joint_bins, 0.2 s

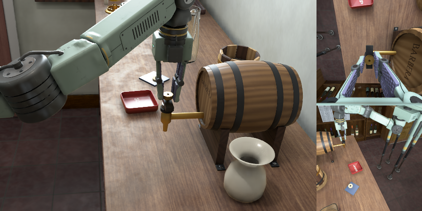R joints 53 107 -76 72 -78 109 -51, 786 -149 174, 0 0 -100, 96 -28 0, 23. Torso joints 581. Camera 387 -866 637, 39 76 -52, 90 -43 6

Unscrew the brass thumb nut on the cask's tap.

129 132 122 128 133 124 41 44 128
